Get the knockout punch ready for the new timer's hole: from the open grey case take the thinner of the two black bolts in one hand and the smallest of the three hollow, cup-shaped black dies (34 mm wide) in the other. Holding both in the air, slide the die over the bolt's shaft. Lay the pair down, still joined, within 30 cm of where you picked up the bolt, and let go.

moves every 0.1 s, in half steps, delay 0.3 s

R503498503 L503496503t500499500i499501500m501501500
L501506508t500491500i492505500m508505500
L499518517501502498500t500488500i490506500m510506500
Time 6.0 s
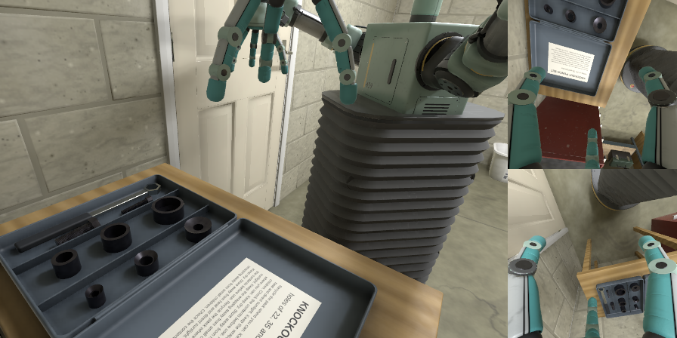C527 R502524451500600500513500401142t500418647i571541647m429541647e513480518 L506516334500600500487500599142t500582647i571459647m429459647e572480324

L494536529503502497500t500489500i490505500m510505500
L492546535503502497500t500492500i491505500m509505500
L488556542503502497500t500494500i490506500m510506500
L489562545504504495500t500495500i490506500m510506500
L488568549504504495500t500495500i490506500m509506500
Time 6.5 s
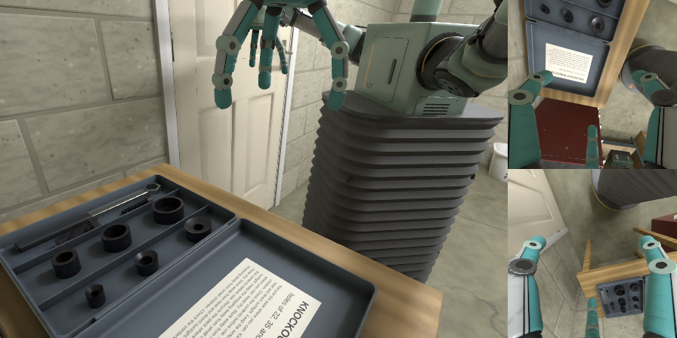C527 R502524451500600500513500401142t500418647i571541647m429541647e513480518 L505520337501600501488499599122t500569647i560465647m440465647e570483324

L486570551504504495500t500493500i496502500m504502500
L486572551504504495500t500492500i496502500m504502500
L486572551505504494500t500492500
L486572551505504494500t500497500i489506499m511506499
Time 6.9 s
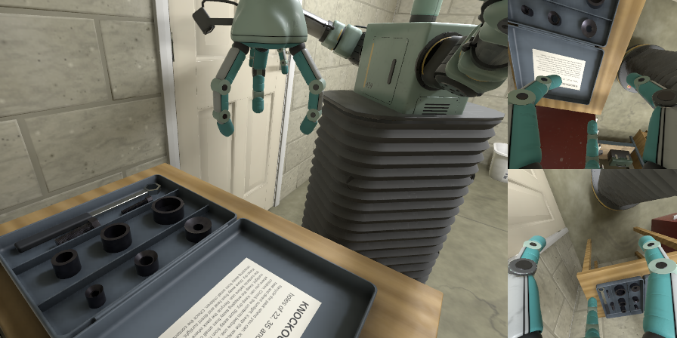C527 R502524451500600500513500401142t500418647i571541647m429541647e513480518 L503532345504600503490498599100t500562647i548472647m451472647e566490324

L485572553504504495500t500500499i499501500m501501500
L485572553504504495500t500499500i497502500m503502500
L486572551504502495500t500498500i504498500m496498500
L486572551504502495500i503498500
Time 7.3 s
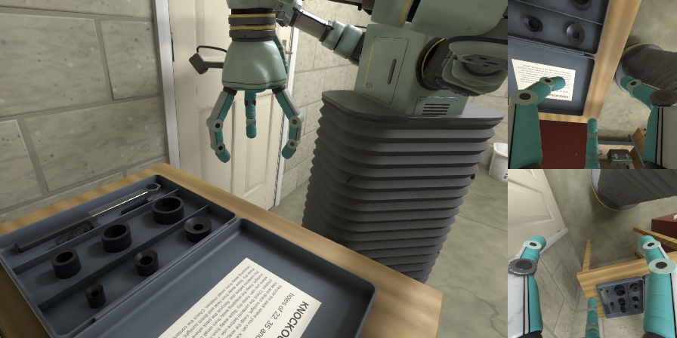C527 R502524451500600500513500401142t500418647i571541647m429541647e513480518 L500545354508599505492495600085t500555647i542475647m458475647e560497326

L486574551504504495500
L488574549504504495500
L488574542504504495500
Re500500497 L493572530e476554519
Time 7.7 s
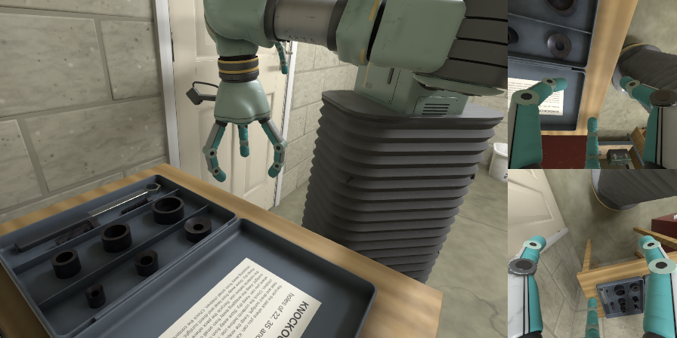C527 R502524451500600500513500401142t500418647i571541647m429541647e513480518 L498559363512599507493494600088t500553647i545474647m455474647e554505329

L498568519
L501560508
L502550504
L502540501
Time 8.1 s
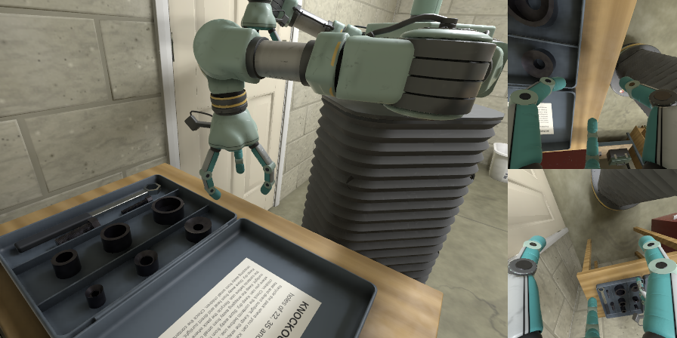C527 R502524451500600500513500401142t500418647i571541647m429541647e513480518 L496572370515599509496492600089t500553647i545474647m455474646e550514333

L502530501
L502518501500500500500
hold
hold
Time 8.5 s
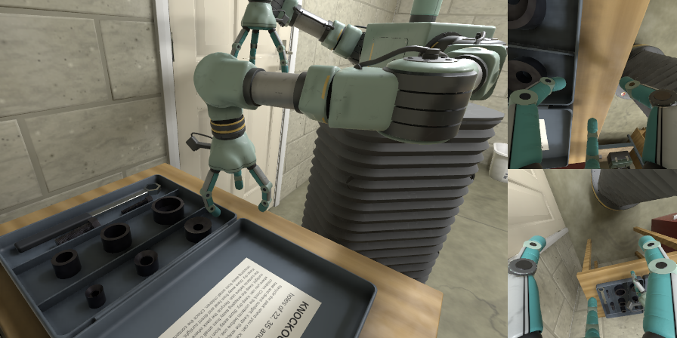C527 R502524451500600500513500401142t500418647i571541647m429541647e513480518 L496582370515599509496492600089t500553647i545474647m455474646e550519333

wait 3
L502494504
L502492504
hold
hold
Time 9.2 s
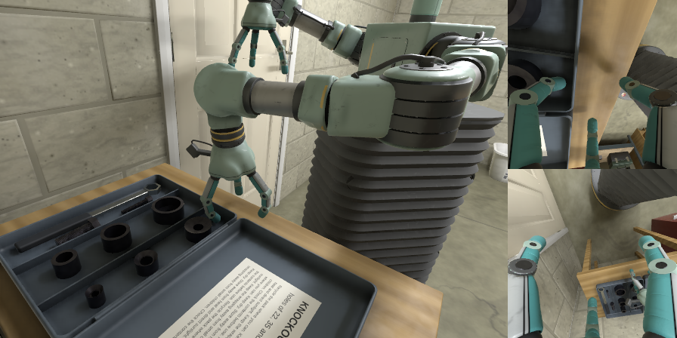C527 R502524451500600500513500401142t500418647i571541647m429541647e513480518 L496584370515598509496492600089t500553647i545474647m455474646e550519333

hold
L506498505
L511500506
L514500509
L514498509
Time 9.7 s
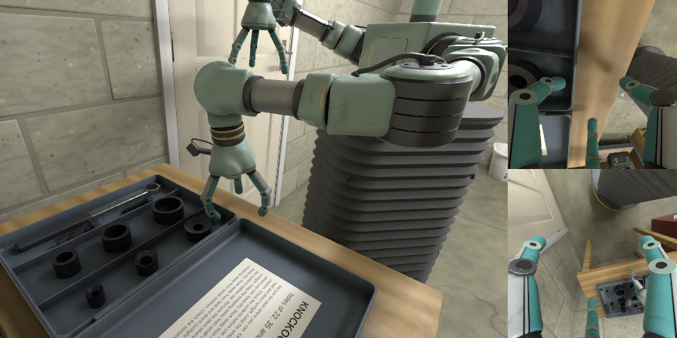C527 R502524451500600500513500401142t500418647i571541647m429541647e513480518 L496583370515599509496492600089t500553647i545474647m455474646e550519333

L515496510
L518496512
L523498516
L529498521
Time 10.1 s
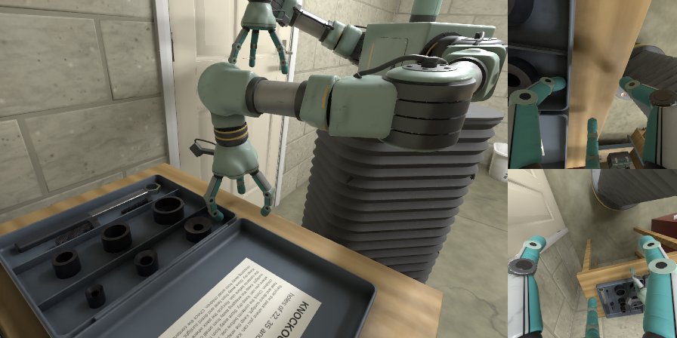C527 R502524451500600500513500401142t500418647i571541647m429541647e513480518 L498584372515599509496492600089t500553647i546474647m455474646e551519332

L535498524i495503500
L540498528i491506501
L544498529i485510501
L545498530i482511501
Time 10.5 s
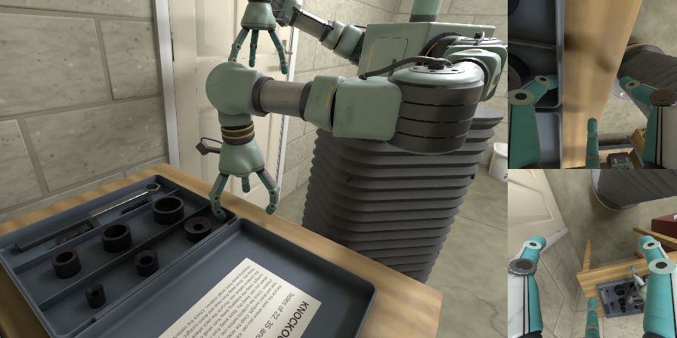C527 R502524450500600500513500401142t500418647i571541647m429541647e513480518 L501583374514599509495492600097t500553647i555467646m455474646e553520331

L544500529i481512501
L540500528i480511500
L536498525i481511499
L533498522i483510499
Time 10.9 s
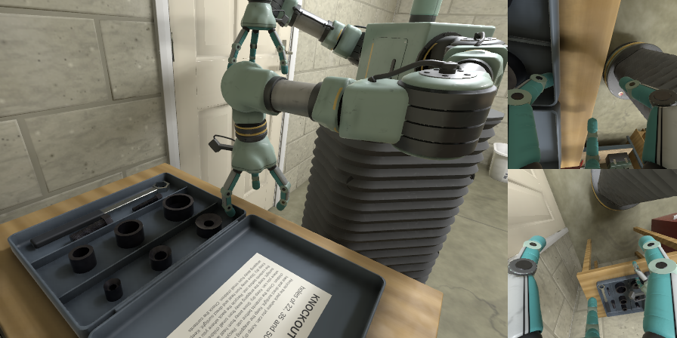C527 R502524451500600500513500401142t500418647i571541647m429541647e513480518 L507583378514599509495492600096t500553647i554469646m455474646e555521329

L529496519i485509499
L523496516i486507499
L515496513
Li489506499
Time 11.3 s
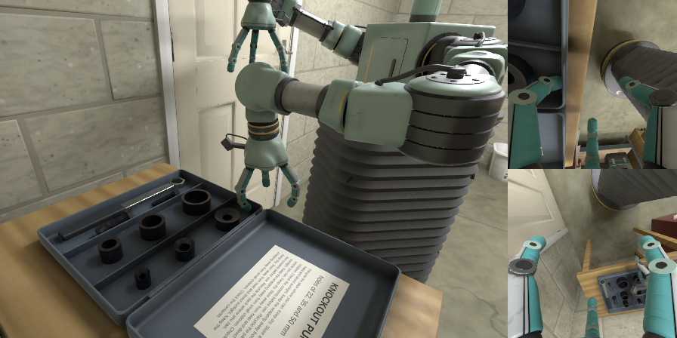C527 R502524451500600500513500401142t500418647i571541647m429541647e513480518 L513584381514599509495492600089t500553647i545474646m455474646e556522328

Li489506499
Li490506499
Li490505499
L505494504t500496500i494503499m504502500
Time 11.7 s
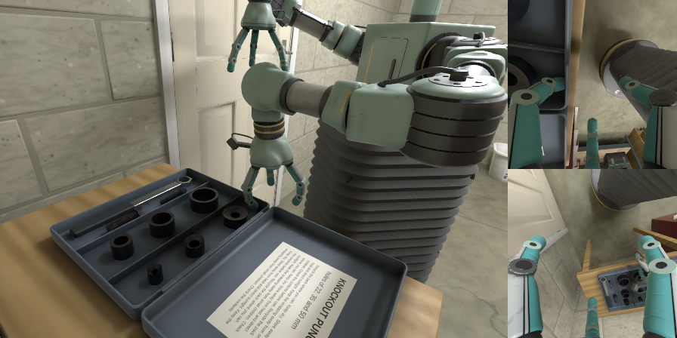C527 R502524451500600500513500401142t500418647i571541647m429541647e513480518 L515584382514599509495492600088t500553647i544475647m455474646e557522328

L503478503t500488500i498501500m511506500
L498460499t500488500i499501500
L489436494500502503500t500488500i500501500m510506500
L476428485499502504500t500488500i500501500m510506500
L447444467495504512500t500493498i490506499m508505498
L422468446492506516500t500484495i475514495m520511493
L404488434489510522500t500498500i495503500m502501500
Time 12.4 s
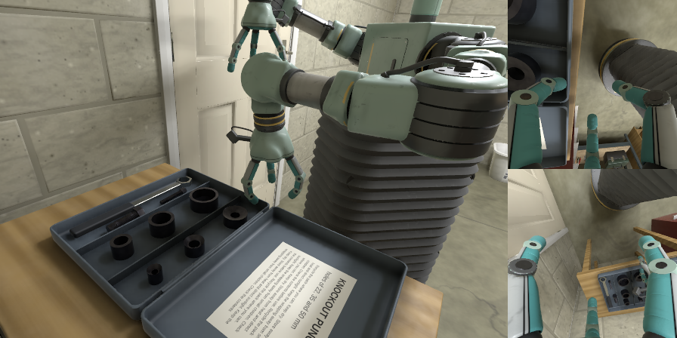C527 R503524451500600500513500401142t500418647i571541647m429541647e513480518 L514577382514599509496491600070t500539647i544475647m466480647e556517328

L398494429489510522500i497502501
L397494430488510524500t500503502i501500502m495497503
L398494429488510524500t500502501i495503501m496498502
L397494430488512524500
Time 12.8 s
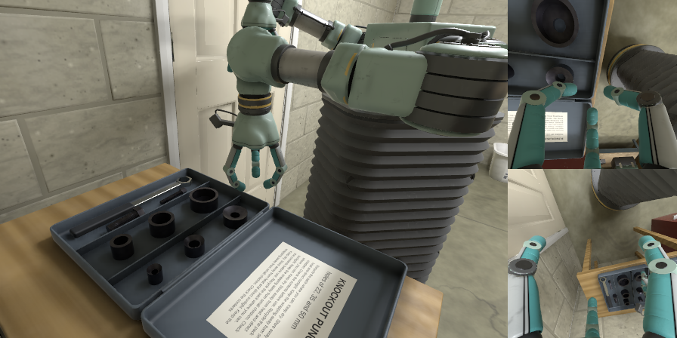C527 R502524451500600500513500401142t500418647i571541647m429541647e513480518 L499571372504600505501495600043t500528645i531482645m478487644e554512329

L398496429488510524500
L397498430488510524500i499500500
L401502431487510523500
L407504436487510523500
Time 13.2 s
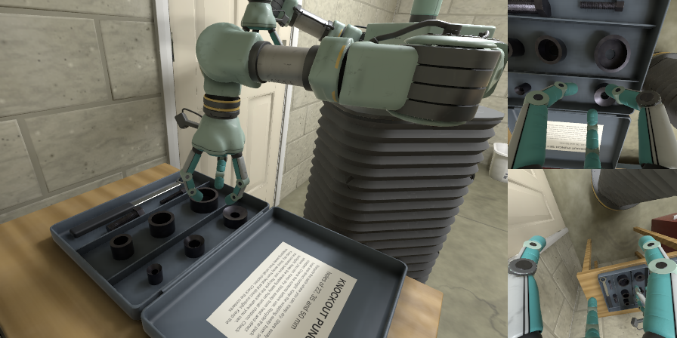C527 R502524451500600500513500401142t500418647i571541647m429541647e513480518 L480571359491600499508502600047t500531647i528484647m473484647e550511333

L417504444488508521500
L432504454490506518500
L446502465491504514500
L470500480
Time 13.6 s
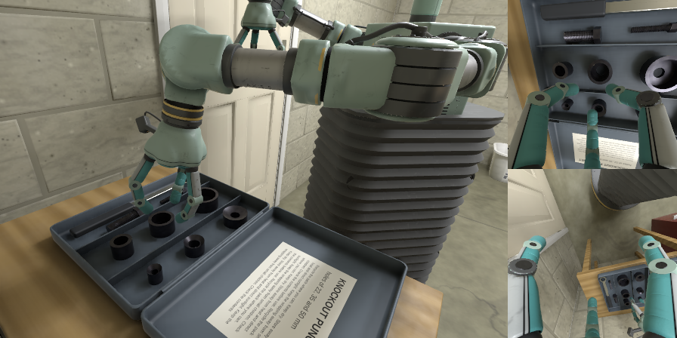C527 R502524451500600500513500401142t500418647i571541647m429541647e513480518 L462572347477597492513511599047t500531647i528484647m472484647e544513339

hold
hold
L503496503
hold
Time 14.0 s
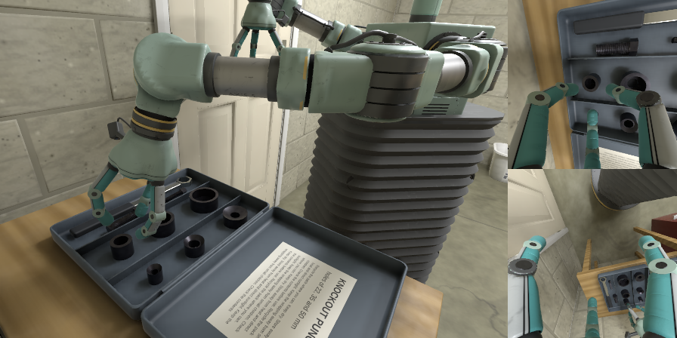C527 R502524451500600500513500401142t500418647i571541647m429541647e513480518 L452572340471595489514516598047t500531647i528484647m472484647e541514343

hold
hold
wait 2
L503496505
hold
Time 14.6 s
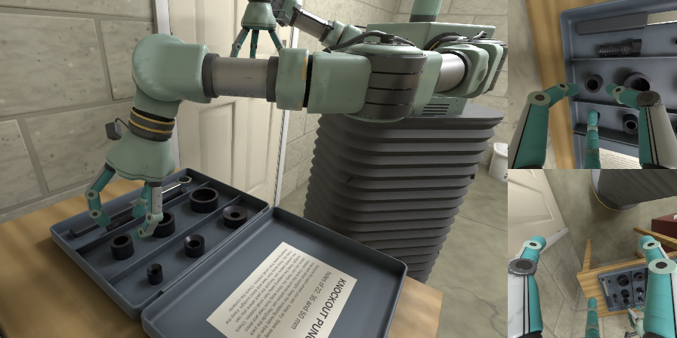C527 R502524451500600500513500401142t500418647i571541647m429541647e513480518 L452572340470595489514516598047t500531647i528484647m472484647e541514343

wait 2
L499506502500502500500m501500500
L497518500
L494530501500502503500
L492534501
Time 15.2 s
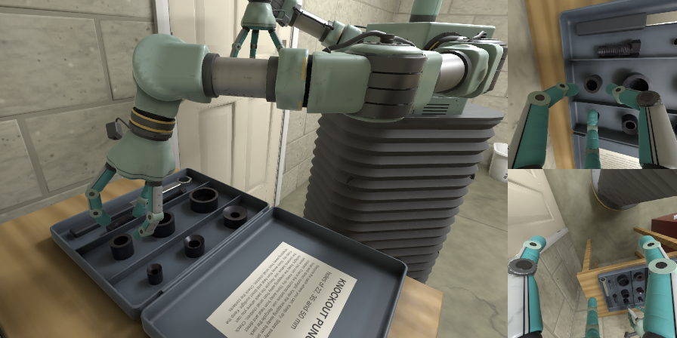C527 R502524451500600500513500401142t500418647i571541647m429541647e513480518 L452573341470595489514516598047t500531647i528484647m472484647e541514343

L490532500
L492530501
L494524501
L496520499
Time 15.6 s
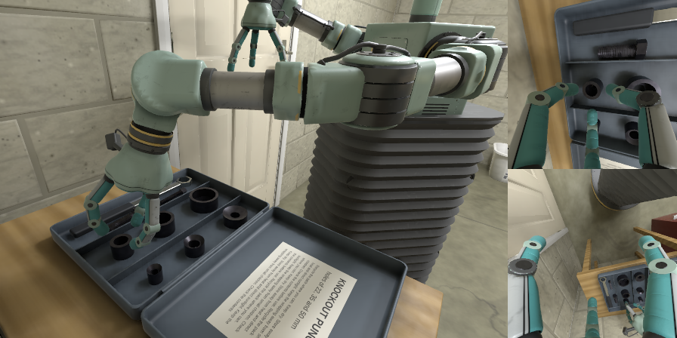C527 R502524451500600500513500401142t500418647i571541647m429541647e513480518 L450579340469595489515516598047t500531647i528484647m473484647e539518345

L497516500
L500510500
L502504501
Lm499500500
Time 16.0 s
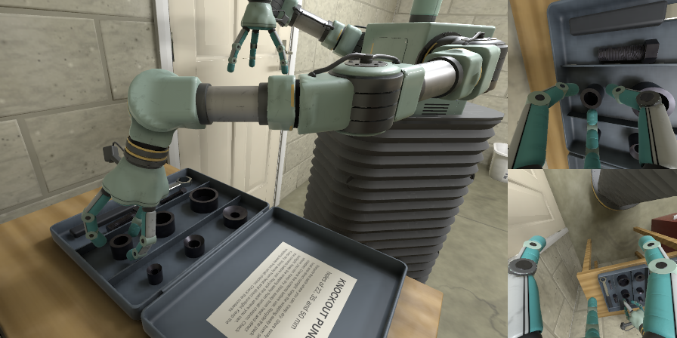C527 R502524451500600500513500401142t500418647i571541647m429541647e513480518 L449583340469594489515516598047t500531647i528484647m473484647e538521348

Lm498500500
Lt500496500i496503500m503503500
Lt500490500i491506500m504503500
R502498501 L503498503t500495500i495503500
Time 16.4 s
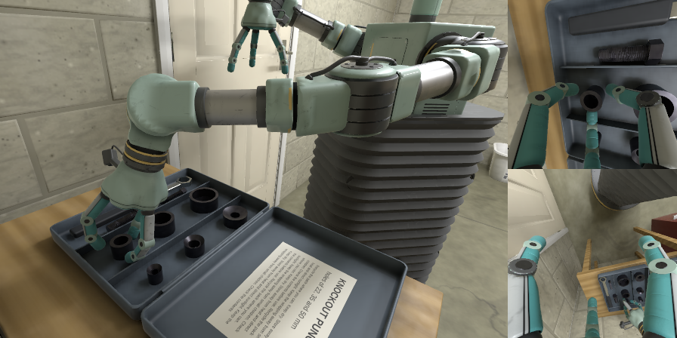C527 R502524451500600500513500401142t500418647i571541647m429541647e513480518 L448584340469594489515516598046t500531647i528484647m475485646e537521348

Lt500495500i495503500m504503500
Lt500499500i499500500m502501500
Lt500493498i492505497m506504498
Lt500490496i487507494m511507495
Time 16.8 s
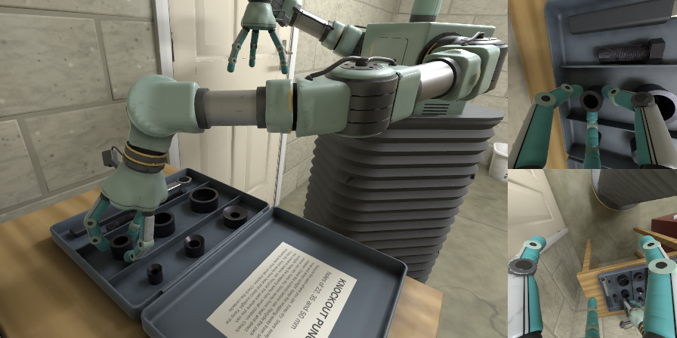C527 R502524451500600500513500401142t500418647i571541647m429541647e513480518 L448584340469595489515516598033t500525647i521488647m479487646e537521348

Lt500488495i485509492m513508493
Lt500490496i487508494m512507494
Li489507495m511506495
hold
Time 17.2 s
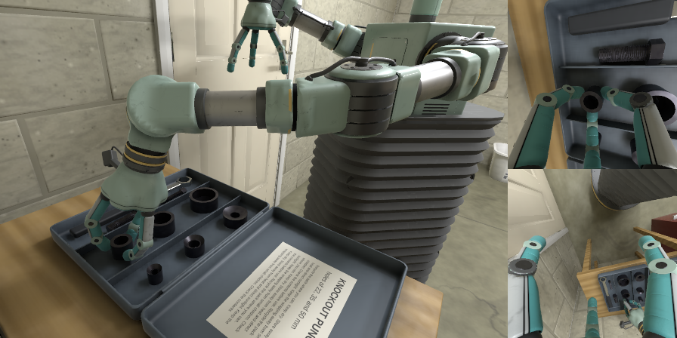C527 R502524451500600500513500401142t500418647i571541647m429541647e513480518 L448585340469594489515516598028t500522646i519489646m481489646e537521348

hold
L503482503
L502466501
L500444503
L500432510500502500500t500489495i489508494m511507494
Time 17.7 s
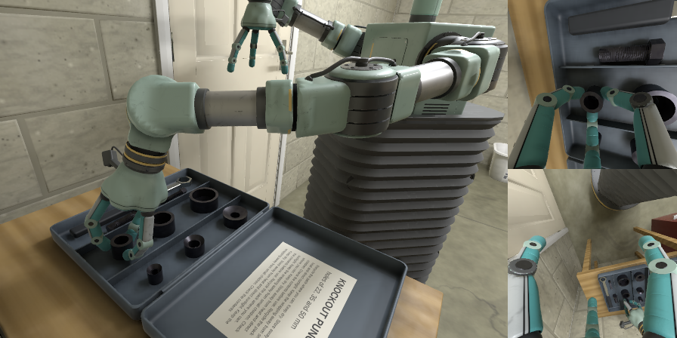C527 R502524451500600500513500401142t500418647i571541647m429541647e513480518 L448584340469595489515516598028t500522646i518489646m481489646e537521348

L499436538500508497500i488509494m512507494
L497448573499512494500t500488495i487509493m513508493e481480529
L499470605501518493500i486509493m514508493
L499484621501520493500t500487495
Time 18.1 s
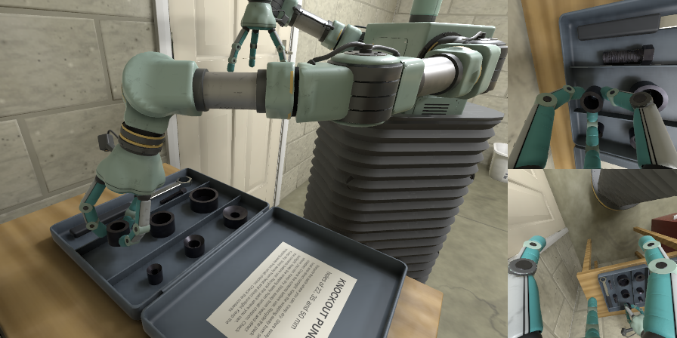C527 R502524451500600500513500401142t500418647i571541647m429541647e513480518 L448575341469595490516516597028t500522646i518489646m481489646e537516348

L499490624501520493500
L498492625501520493500
L500496625501520493500
L499494627502520494500
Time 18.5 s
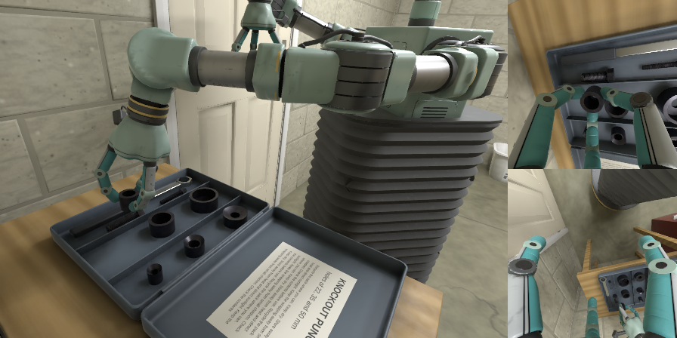C527 R502524451500600500513500401142t500418647i571541647m429541647e514481518 L447571361472596493528515595027t500522646i518489646m481489646e534514353

L500494625501520493500t500488495i487509494m513508494
L499494624501522493500
L499494624501522493500
L499494624502520494500
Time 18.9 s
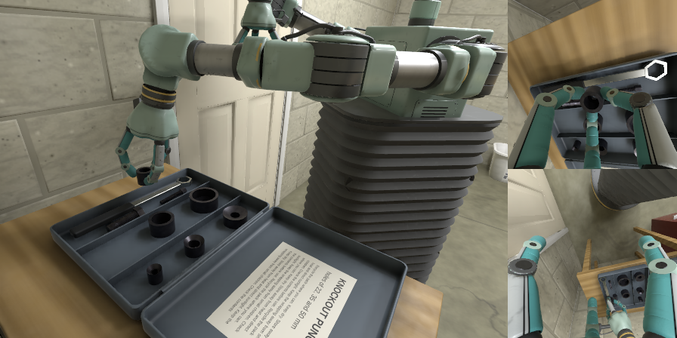C527 R502524451500600500513500401142t500418647i571541647m429541647e514481518 L447571383476597497540513591027t500522646i518489646m481489646e529512363

L499498621502520494500t500489495i489509494m512508494
L499506611502518494500
L501530581501514496500
L503550547500508497500
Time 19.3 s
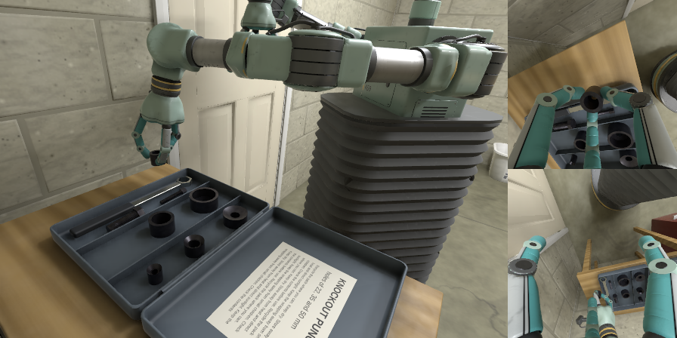C527 R502524451500600500513500401142t500418647i571541647m429541647e514481518 L446571405480598501552510585028t500522646i518489646m481489646e524511377

L504556517
L505546504
L504526501
hold
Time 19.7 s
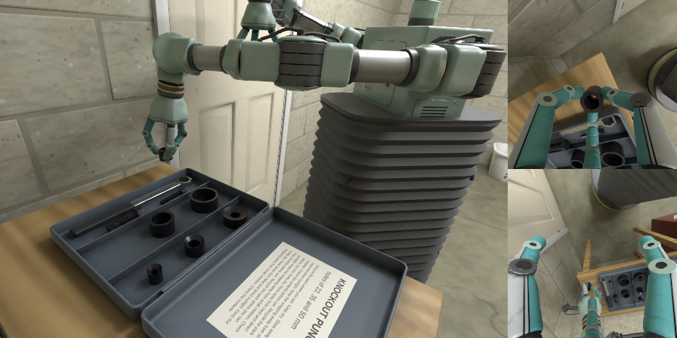C527 R502524451500600500513500401142t500418647i571541647m429541647e514481518 L446578416483598502558509581028t500522646i519490646m481489646e522516387

hold
hold
L504496498
hold
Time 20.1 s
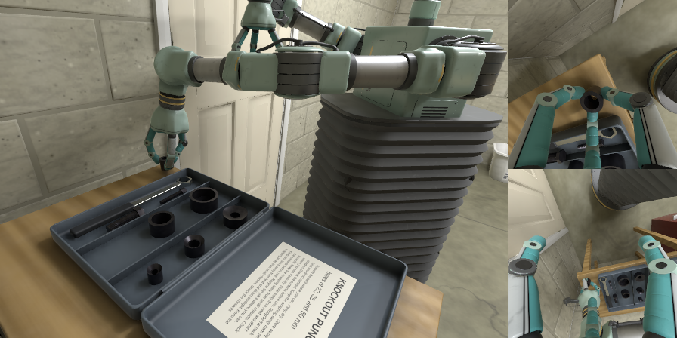C527 R502524451500600500513500401142t500418647i571541647m429541647e514481518 L446582416483598502558509581028t500522646i519490646m481489646e522518388

hold
L505496497
L507496495
L507496495
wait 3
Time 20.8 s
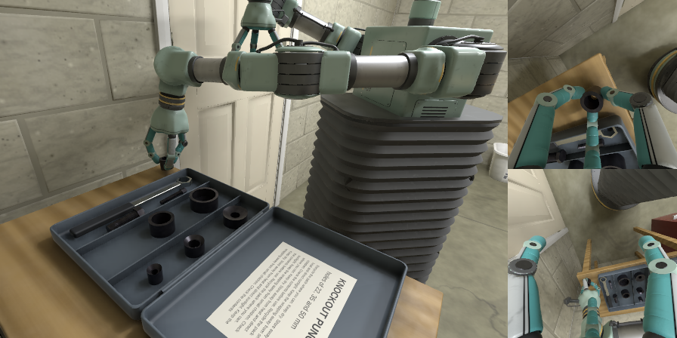C527 R502524451500600500513500401142t500418647i571541647m429541647e514481518 L446582415482598502558509581028t500522646i519490646m481489646e522518387

L504500501500500503500
L506502499502500507500
L506506499504500511500
L505506497504500511500
L506506499504500511500
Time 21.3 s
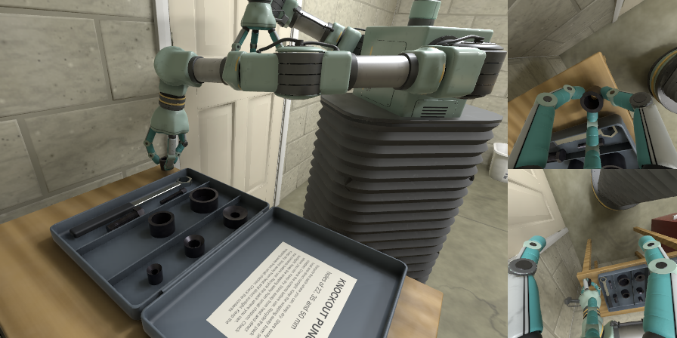C527 R502524451500600500513500401142t500418647i571541647m429541647e514481518 L446582415482598502557509581028t500522646i519490646m481489646e522518385

L504506498502500510500t500488495m512509494
L504508501504500508500
L503508500
L504504501
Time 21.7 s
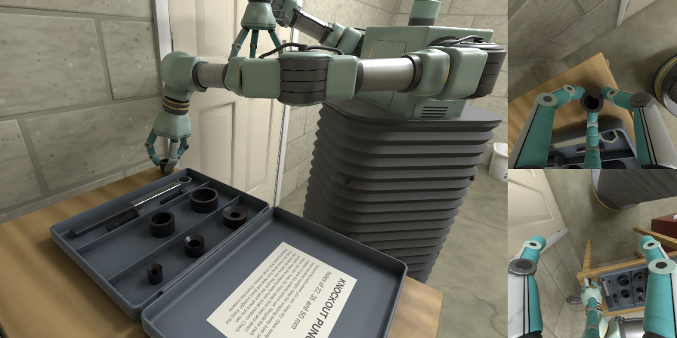C527 R502524451500600500513500401142t500418647i571541647m429541647e514481518 L446584415475597504557511582028t500522646i519490646m481489646e524520379

hold
hold
hold
R504502495497494503500t500504500i497498500m503498500 L503498500
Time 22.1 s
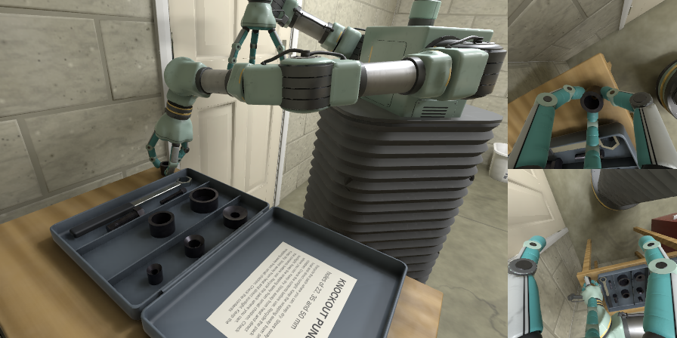C527 R502524451500600500513500401142t500418647i571541647m429541647e514481518 L446586415473596506557511582028t500522646i519490646m481489646e524522377

R503506490495488503500t500512500i490494500m510494500 L503500500t500491496i492506496m509506496
R504512485493482505500i490494500m510494500 Lt500497499i497502499m503502499
R503516484492478506500t500510499i491495499m509495499 Lt500501500i501500500m499500500
R504520480491474508500t500506499i491495499m509495499 Lt500502500i502499500m498499500
R505522478488472508500t500505500i490495500m510495500 Lt500503500i503499500m497499500
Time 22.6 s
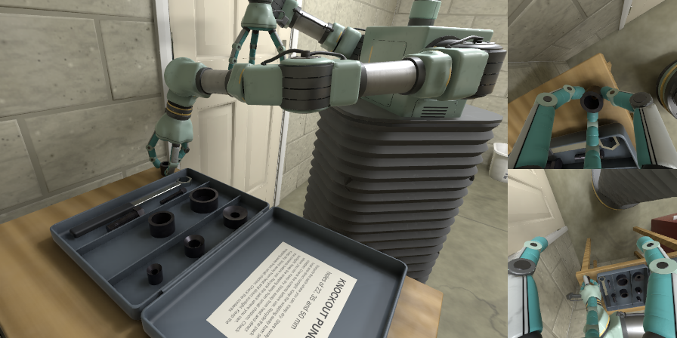C527 R502525450499600498517498402131t500426647i564537647m436537647e513482518 L446586415473596505557512582028t500523646i519489646m481489646e524522377

R505522478488470508500t500505500i489494500m511494500 Lt500504500i503498500m496498500
R505522478487470510500t500507500i489494500m511494500 L503494500t500506500i505497500m494497500
R503522477487468510500t500508500i490494500m510494500 L503480500i505497500m496497500
R505522475488468508500t500508500i490494500m510494500 L503462500
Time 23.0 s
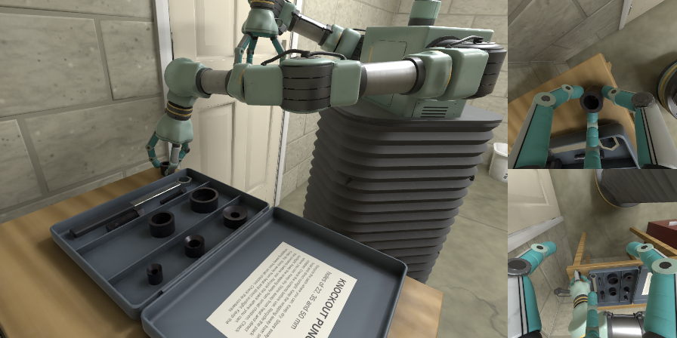C527 R503529446495600492533494406108t500435646i553531647m447531647e512486519 L446586415473596505557511582034t500526647i521488646m478488646e524522377

R505522475488468508500t500508500i490494500m510494500 L503438500500498500500
R505522475490470510500t500509500i490494500m510494500 L504426498501496498500t500504500i504497500m496498500
R505522478490470512500t500509500i490494500m510494500 L506438489504484495500t500512500i511493500m489494500
R505522478490470512500t500512500i496497500m504497500 L508462481506470492500t500520500i517490500m482490500
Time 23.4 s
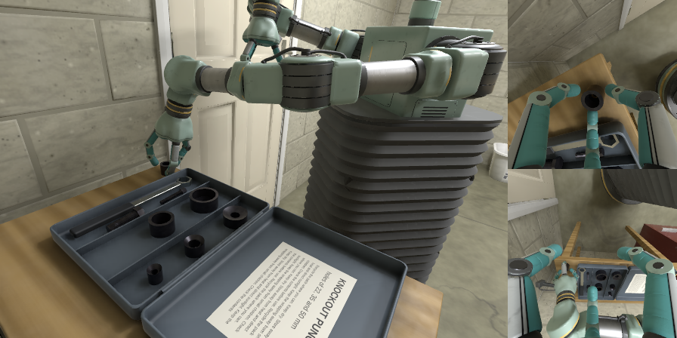C527 R503533442492598483551489415083t500444646i540524647m460523647e510492519 L446582415473596505557512582045t500531647i526485646m474485646e524519377

R505524475490470515500t500512500i496497500m504497500 L509484474508460491500t500518500i516491500m484491500
R505524475490472515500t500512500i497498500m503498500 L510494472508456491500
R505524475490472515500t500502500i495498499m505498499 L510496472508456491500m495497500
R505522478490472515500t500509498i484491495m516491495 L510496472508456491500
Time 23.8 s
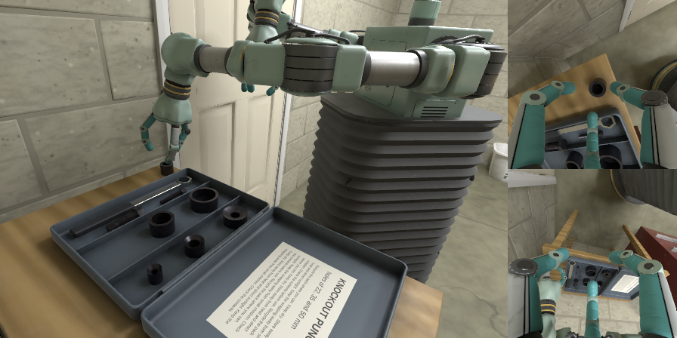C527 R503537437489596475567489427060t500457646i531518647m469518647e509496520 L447573413475597505547508588073t500546647i538478647m462478646e524514376

R503522477490470515500t500502500i498499500m502499500 L509496474508458491500
R503522477492470516500t500511498i491495497m509495497 L510496475508458491500
R503524477492470516500t500500501i507504502m493504502 L510496475508458491500
R505524475492472516500 L512496473506456492500
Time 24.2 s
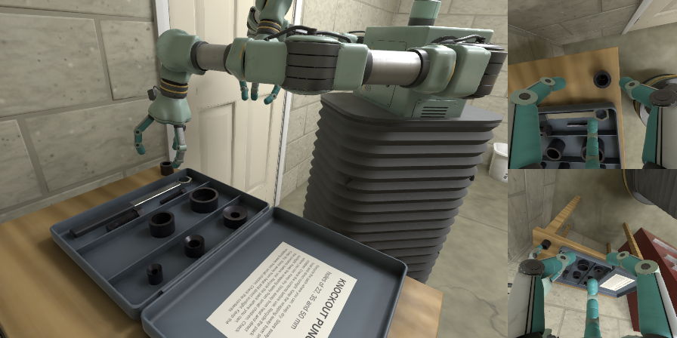C527 R503542432485593467580492440039t500467646i522513644m478513644e509501520 L448573408480598503522501598089t500553647i546474646m454474646e524513375

R505524475490472518500 L510498472505456491500
R505522475490472518500 L510498472505456491500
R505522478492474519500 L510498472505456491500
R505524478493474521500 L510496475504456493500
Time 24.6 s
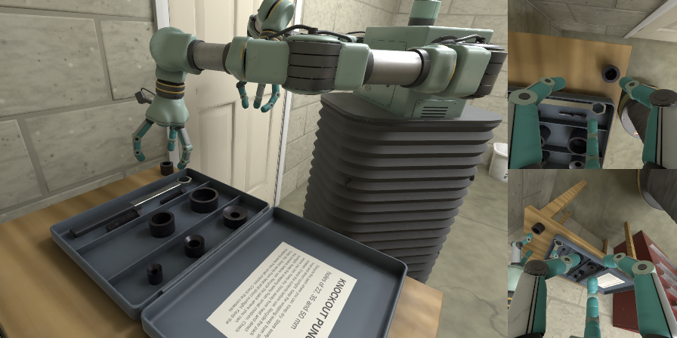C527 R503547428483590460590497456044t500469646i525515646m475515646e508506520 L449573403484599503495496600089t500553647i546474646m454474646e524513374

R505524478492474522500 L512498473502456491500
R505524475492474522500 L512500473502456491500
R503522477492476522500 L512504473502456491500
R503522477495476522500 L510506475502456491500
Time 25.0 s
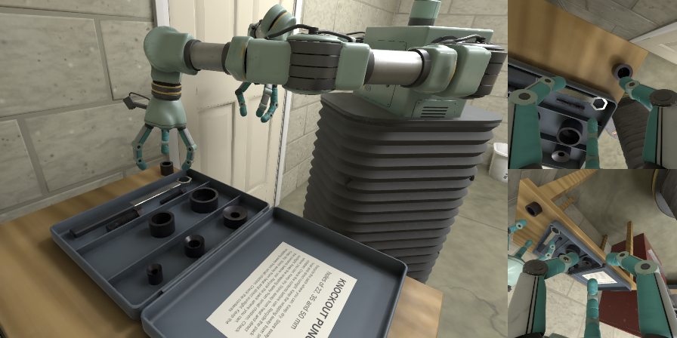C527 R504551423479586452596507471047t500468646i527516646m473516646e508511520 L451573398489599502468495595089t500553647i546474646m454474646e524513374

R505522478495476522500 L512508473501456493500
R505522478493476521500 L510508475499456492500
R505520481493478518500 L510506475499460492500
R504516483494482516500 L509504479501464493500
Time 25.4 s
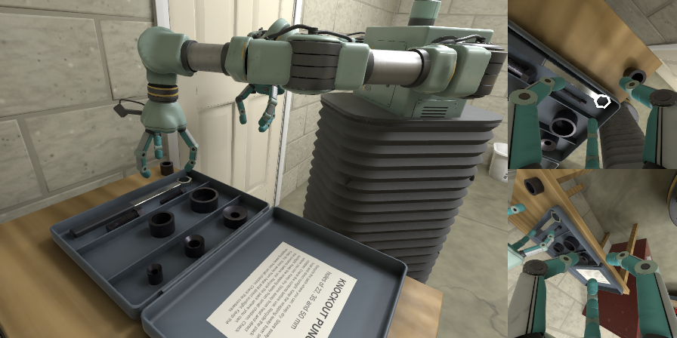C527 R504555419476581446597519486047t500468646i527516646m473516646e507515519 L452574393494600501443496582089t500553647i546474646m454474646e524513375

R503512487497486513500e501512498 L510504482501470496500
R503510490497488510500e502506501 L510504485500476497500
R502504494498492506500e502506504
L507500498498494499500
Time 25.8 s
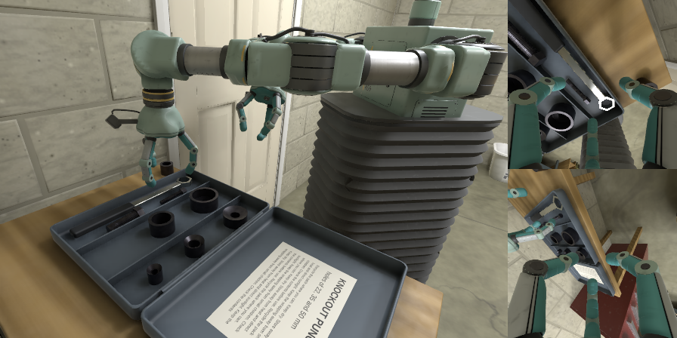C527 R504559415475576440595530497047t500468646i527516646m473516646e508520519 L453576389499600500425499566089t500553647i546474646m454474646e524514377

hold
hold
hold
hold
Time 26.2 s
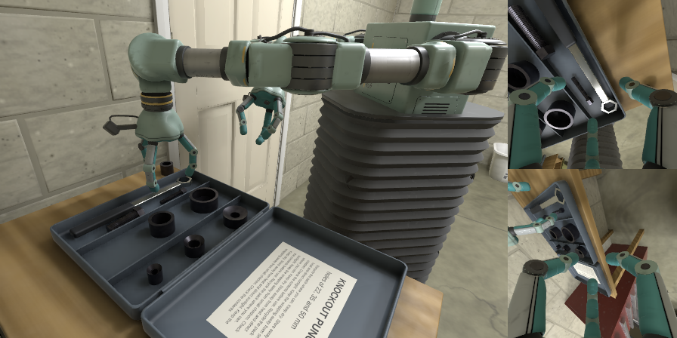C527 R504560414475574438594533501047t500468646i527516646m473516646e508520519 L453576387500600500419500559089t500553647i546474646m454474646e524514378

hold
R504496501 L507496501
L507496504
R504496501
R503496500
hold
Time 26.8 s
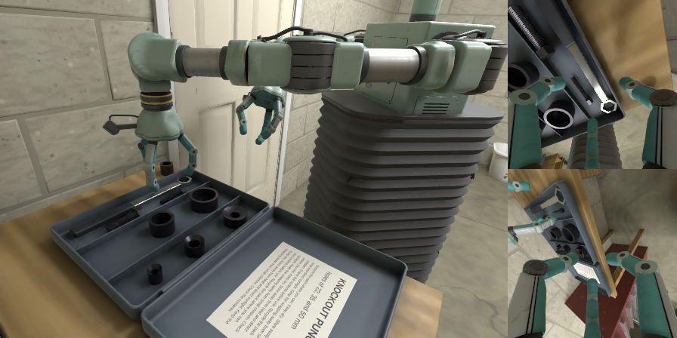C527 R504560414475574438594533501047t500468646i527516646m473516646e508520519 L453576387501600500420501559089t500553647i546474646m454474646e524514378

hold
L506514499
L507532498502500501500
L507546498
L506544499
